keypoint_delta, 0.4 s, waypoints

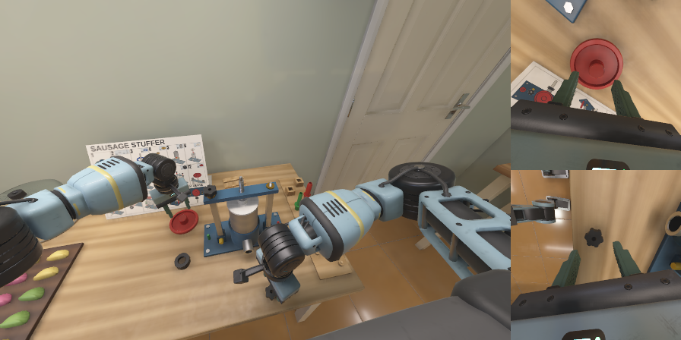R 50 534 155, 1 100 1, -49 0 87, 54. L -285 524 393, 0 100 1, -79 0 -61, 54. Base. Head -12 40. Camera 1363, 0 64 77, 100 0 0

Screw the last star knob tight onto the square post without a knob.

R497553496502500501495501497 L499500500 B500500500 E499500
